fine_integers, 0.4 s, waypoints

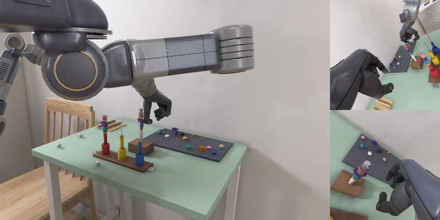R 469 -134 128, 1 0 -100, 99 -13 1, 16, tips 17 25 107, 17 69 108, 6 44 75, -10 40 66, -22 39 60. L 399 184 242, 25 -36 -90, -51 74 -44, 14, tips 15 -27 125, 15 -68 126, 6 -44 74, -10 -40 66, -22 -39 60. Base. Camera -215 -558 391, 84 47 -26, 49 -87 2
46940,-13450,12781,23554,20642,158,1641,1665,2515,10652,1726,6916,10784,630,4395,7456,-980,4004,6581,-2169,3910,5961,39930,18375,24212,-8770,28000,-6441,1404,1519,-2657,12470,1512,-6768,12551,622,-4355,7371,-979,-4009,6622,-2163,-3895,5973,0,0,0

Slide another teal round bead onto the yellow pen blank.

57547,-22171,3429,21929,22272,251,1637,1662,2521,10651,1726,6861,10795,630,4404,7456,-980,4008,6559,-2151,3913,5917,39947,18353,24213,-8769,28003,-6427,1387,1535,-2657,12474,1492,-6733,12542,612,-4305,7382,-982,-3992,6588,-2146,-3897,5984,-3,2,-1
